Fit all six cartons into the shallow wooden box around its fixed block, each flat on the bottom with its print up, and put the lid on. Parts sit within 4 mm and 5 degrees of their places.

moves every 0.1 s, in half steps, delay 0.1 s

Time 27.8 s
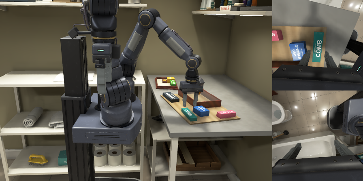C519 R479555417500600500504500600110e461499493 L573618535500600500401500483046e518510560

L500528500499498499500
L500534500
L497532500
L497530500
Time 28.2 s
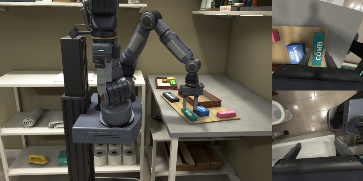C519 R479555417500600500504500600110e461499493 L573624535500600500402500482046e520511558

L499522501
L499514501
L499504501
hold
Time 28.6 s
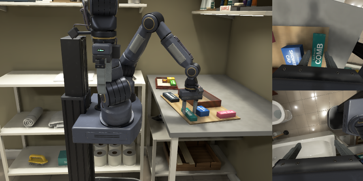C519 R479555417500600500504500600110e461499493 L573629535500600500402500482046e523514556

hold
L499498501500500500487
hold
hold
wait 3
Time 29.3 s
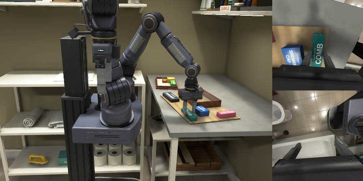C519 R479555417500600500504500600110e461499493 L573628535500600500402500482036e523514556

L499490510
L497472521500502500497
L490464546
L485466576500502500500
